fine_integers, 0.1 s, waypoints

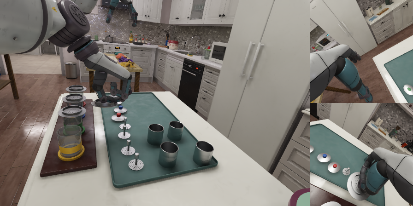R 697 -298 126, 1 0 -100, 100 -4 1, 0, tips 24 49 133, 28 66 135, 9 56 78. L 819 189 385, 0 0 -100, -100 0 0, 119, tips 22 14 152, 30 -130 154, 6 -130 154. Camera 607 -798 353, 39 83 -39, 92 -38 11
69721,-29844,12631,22584,21713,182,0,2402,4866,13288,2764,6572,13541,855,5553,7839,81862,18898,38475,-22191,22220,-27,11900,2155,1361,15192,2991,-12960,15360,582,-13013,15448

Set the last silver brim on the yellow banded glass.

61587,-35576,13710,22567,21817,77,0,2525,5608,12932,2900,5917,13127,854,5555,7876,81819,18908,38350,-22216,22217,-1,11900,2155,1361,15192,2991,-12960,15360,582,-13011,15448
